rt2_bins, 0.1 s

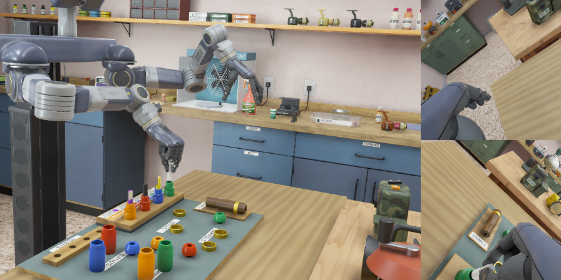R 476 -18 121, 4 -1 -100, 98 18 3, 0, tips 16 36 124, 18 53 126, 6 45 63, -10 43 56, -22 42 51. L 559 275 316, -1 0 -100, -99 -17 1, 96, tips 15 12 123, 21 -106 124, 4 -106 125, -13 -107 122, -28 -104 102. Base. Camera 1200 -1142 511, -46 86 -22, 88 48 6

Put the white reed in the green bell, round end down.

0 128 128 126 128 128 128 255 128 128 128 128 128 128 128 128 128 128 128 128 128 128 128 128 128 128 128 128 128 0 128 128 128 128 128 128 128 128 128 128 128 128 128 128 128 128 128 128
